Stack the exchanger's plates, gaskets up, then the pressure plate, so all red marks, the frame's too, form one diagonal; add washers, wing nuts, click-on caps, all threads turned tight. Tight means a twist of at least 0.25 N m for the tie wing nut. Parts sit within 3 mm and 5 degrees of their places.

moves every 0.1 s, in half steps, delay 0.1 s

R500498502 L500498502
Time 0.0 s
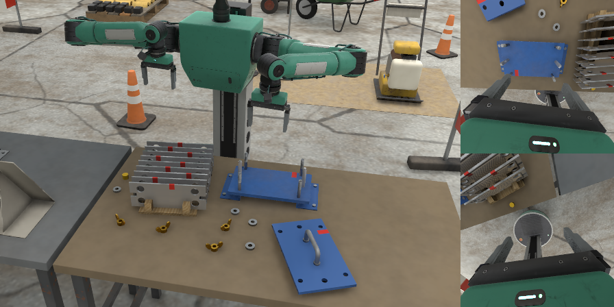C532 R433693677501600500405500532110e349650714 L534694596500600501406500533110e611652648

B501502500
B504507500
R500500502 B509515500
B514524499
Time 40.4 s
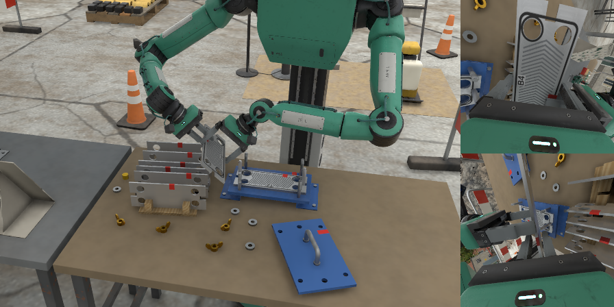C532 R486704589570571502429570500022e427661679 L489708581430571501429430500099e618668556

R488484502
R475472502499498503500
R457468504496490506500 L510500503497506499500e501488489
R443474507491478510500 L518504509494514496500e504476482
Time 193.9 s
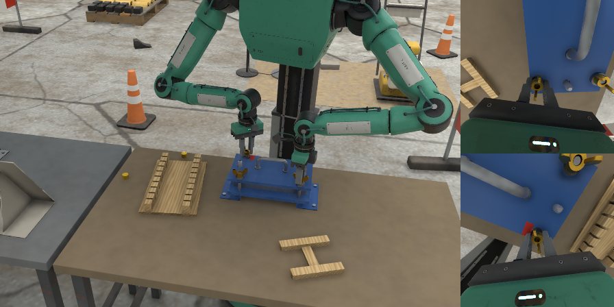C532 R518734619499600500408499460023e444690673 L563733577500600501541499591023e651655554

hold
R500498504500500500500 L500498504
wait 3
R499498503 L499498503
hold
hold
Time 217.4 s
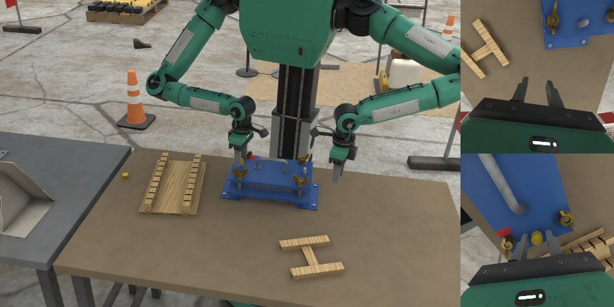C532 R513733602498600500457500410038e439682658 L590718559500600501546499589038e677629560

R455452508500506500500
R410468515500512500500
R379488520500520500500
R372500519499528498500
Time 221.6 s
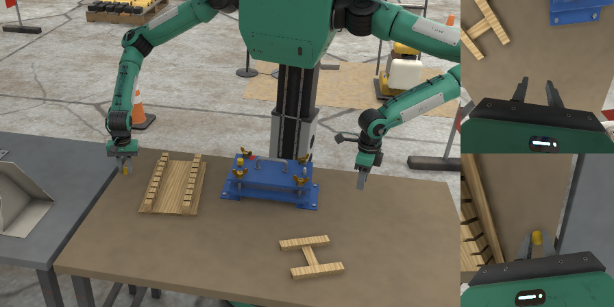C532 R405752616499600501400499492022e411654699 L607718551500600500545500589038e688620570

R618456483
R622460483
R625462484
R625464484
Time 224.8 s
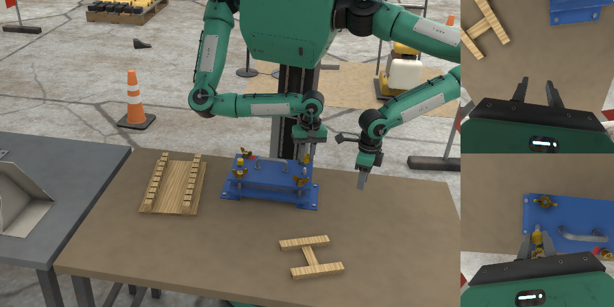C532 R570723591499600499400499492022e481679617 L608719551500600500545500589038e688620570

R498530501
R498532501
R498530501500500500500
R499524503
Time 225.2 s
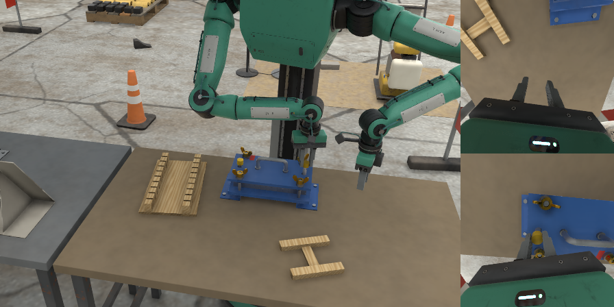C532 R570729591499600500400499492022e482680619 L608719551500600500545500589038e688620570

R499520503
R500522500
R499522498
R499516498
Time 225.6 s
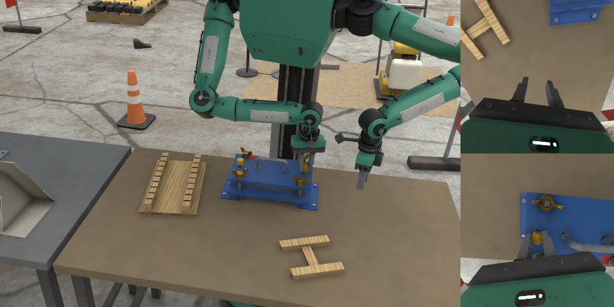C532 R569733592499600500400499492022e482681620 L607718551500600500545500589038e688620570

R499518498
hold
hold
hold
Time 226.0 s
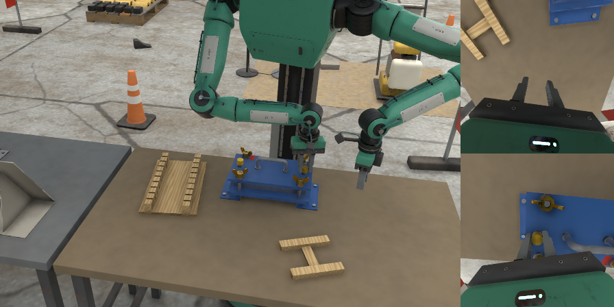C532 R569734592499600500400499492022e482681620 L607719551500600500545500589038e688620570

R499508498
R499504498
R499498498
R499494498
hold
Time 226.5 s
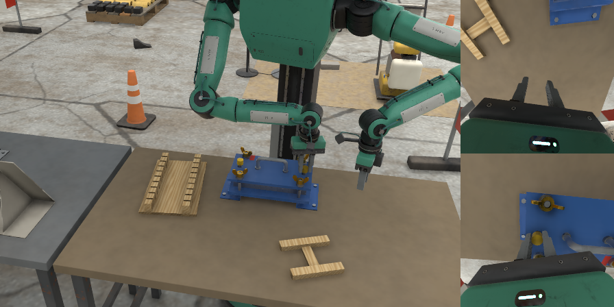C532 R569734591499600500400499492022e482681621 L608719551500600501545500589038e688620570

hold
R501492497
hold
hold
R499498503500500500500
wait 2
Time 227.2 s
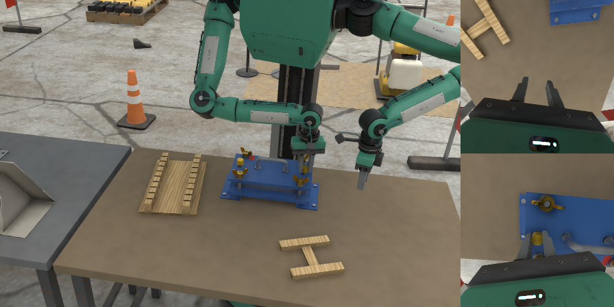C532 R569734591498600500400498492022e482681621 L608718551500600500545500589038e688620570

hold
R499498503499500498516
hold
hold
hold
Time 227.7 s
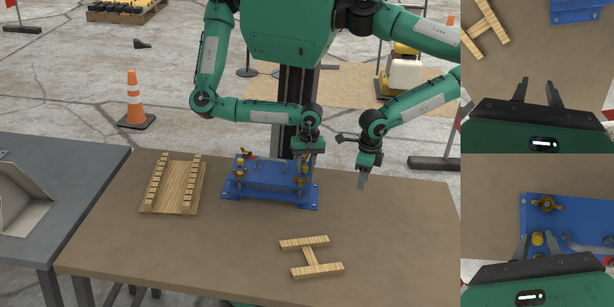C532 R569734591499600500400499492038e482682621 L608719551500600500545500589038e688620570

R499498503
R500494500
R500482500
R500460500
R486438504
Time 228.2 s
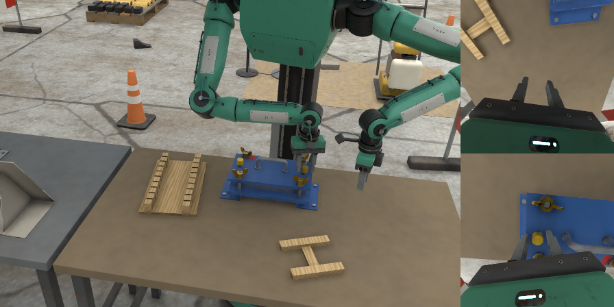C532 R569733591499600500400499492038e482681620 L608719551500600500545500589038e688620570

R455422512
R421424521
R396442528e405480513
R381462533e383458510
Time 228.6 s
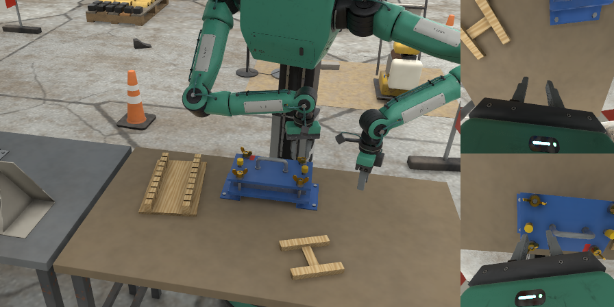C532 R561718593499600500400499492038e474678620 L608719551500600501545500589038e688620570

R375476534e373450521
R376484533e381458542
R375492534e385466562
R375496534e389464573
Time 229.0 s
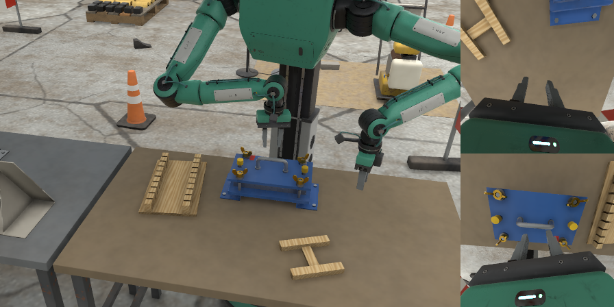C532 R536712599499600500400499492038e448670625 L607719551500600501545500589038e688620570

R375500534
R374502532
R372506533
R374510532
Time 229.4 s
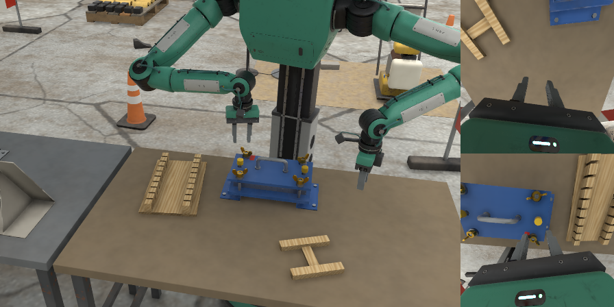C532 R510712605499600500400499492038e425662643 L608719551500600500545500589038e688620570

R376514533
R382516530
R396518528
R420518522
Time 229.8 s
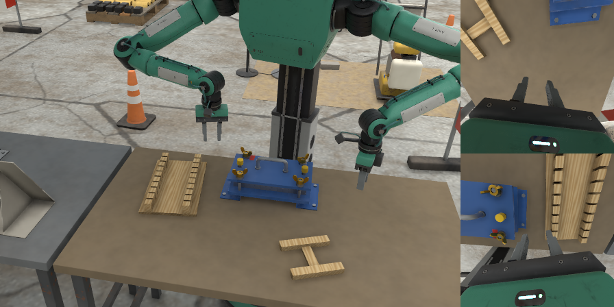C532 R484715611500600501400500492038e410651666 L607719551500600500545500589038e688620570

R455514512
R483510506
R496504502
hold
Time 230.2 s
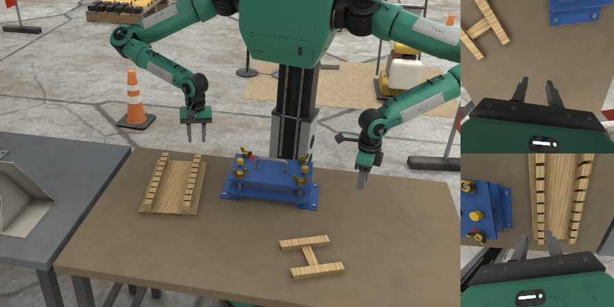C532 R473718614500600501400500492038e406646676 L607718551500600500545500589038e688620570

hold
hold
hold
hold
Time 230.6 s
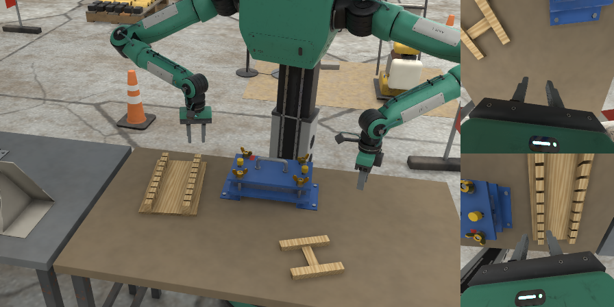C532 R473718614499600501400499492038e406646676 L607719551500600500545500589038e688620570

hold
hold
hold
hold
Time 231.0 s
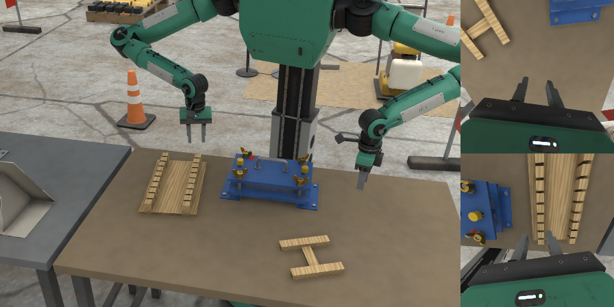C532 R473718614499600501400499492038e406646676 L607719551500600500545500589038e688620570

done
